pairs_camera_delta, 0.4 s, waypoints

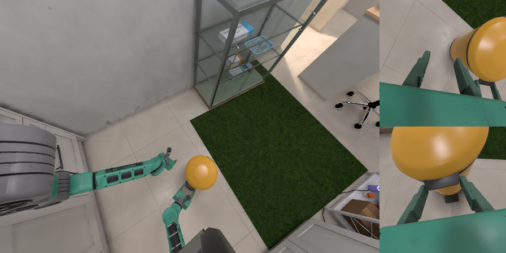R 0 447 926, 45 -28 85, 78 59 -22, 73. L -124 224 901, 24 6 97, 78 59 -23, 55. Base. Camera 1375, 0 -36 -93

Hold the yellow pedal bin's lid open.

R: position x=+2 y=+0 z=+0 rotation rx=-0.4 ry=+0.4 rz=-0.1 grip=+24 | L: position x=+1 y=+0 z=+0 | base forward=+0 left=+0 turn_left=+0.0
